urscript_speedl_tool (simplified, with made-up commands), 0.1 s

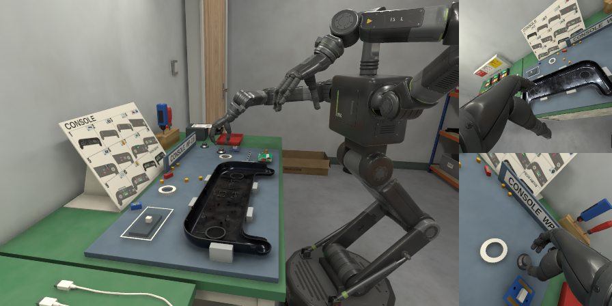R -38 359 1226, 0 100 0, -100 0 -9, 35, tips 15 22 125, 24 72 125, 7 71 125, -10 40 66, -21 39 60. L 189 114 752, 0 100 0, 99 0 12, 96, tips 15 12 123, 21 -106 124, 4 -106 125, -13 -107 122, -28 -104 102. Base. Camera 428, 0 32 95, 100 -1 0

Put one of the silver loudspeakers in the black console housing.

right: speedl(in_tool([0.000, -0.004, 0.064, -0.04, -0.01, 0.04]), a=5)
right: rq_move(162)
right: set_thumb([0.000, 0.000, 0.000])
right: set_index([0.000, 0.000, 0.000])
right: set_middle([0.000, 0.000, 0.000])
right: set_ring([0.000, 0.000, 0.000])
right: set_little([0.000, 0.000, 0.000])
left: speedl(in_tool([0.000, 0.000, 0.000, 0.00, 0.00, 0.00]), a=5)
left: rq_move(0)
left: set_thumb([0.000, 0.000, 0.000])
left: set_index([0.000, 0.000, 0.000])
left: set_middle([0.000, 0.000, 0.000])
left: set_ring([0.000, 0.000, 0.000])
left: set_little([0.000, 0.000, 0.000])
set_base([0.000, 0.000, 0.00])
